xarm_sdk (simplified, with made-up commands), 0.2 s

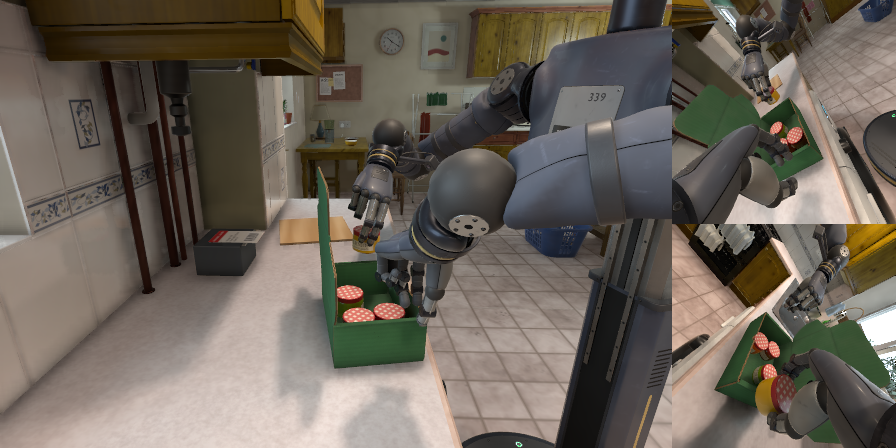R 453 -127 1041, 33 0 -95, 31 94 11, 48, tips 14 14 124, 24 77 125, 7 77 125, -10 43 56, -22 42 51. L 475 149 1041, 0 -10 -99, 4 99 -10, 24, tips 15 -28 124, 24 -66 126, 6 -66 125, -10 -40 67, -22 -39 59. Base. Camera 680 547 1305, -22 -92 -32, -97 24 -1
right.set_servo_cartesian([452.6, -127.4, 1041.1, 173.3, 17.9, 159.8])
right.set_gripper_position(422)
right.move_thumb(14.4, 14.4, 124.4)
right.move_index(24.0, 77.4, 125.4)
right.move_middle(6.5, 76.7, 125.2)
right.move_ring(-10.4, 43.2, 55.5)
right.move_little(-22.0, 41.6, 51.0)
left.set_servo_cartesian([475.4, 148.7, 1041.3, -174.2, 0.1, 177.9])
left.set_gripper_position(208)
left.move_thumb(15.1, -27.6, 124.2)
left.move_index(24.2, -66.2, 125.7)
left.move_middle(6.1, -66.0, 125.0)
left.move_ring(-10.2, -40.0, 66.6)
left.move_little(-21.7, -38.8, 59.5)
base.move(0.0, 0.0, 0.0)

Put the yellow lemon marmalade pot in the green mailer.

right.set_servo_cartesian([455.3, -83.2, 1036.0, 172.8, 17.8, 167.7])
right.set_gripper_position(289)
right.move_thumb(15.1, 33.4, 121.4)
right.move_index(22.7, 67.1, 123.7)
right.move_middle(6.2, 67.3, 122.7)
right.move_ring(-10.6, 43.5, 55.3)
right.move_little(-21.5, 41.6, 51.0)
left.set_servo_cartesian([475.5, 149.1, 1041.3, -174.1, 0.1, 177.9])
left.set_gripper_position(210)
left.move_thumb(15.0, -27.6, 124.2)
left.move_index(24.4, -66.7, 125.4)
left.move_middle(6.5, -65.8, 125.4)
left.move_ring(-10.3, -40.0, 66.4)
left.move_little(-21.6, -38.7, 59.5)
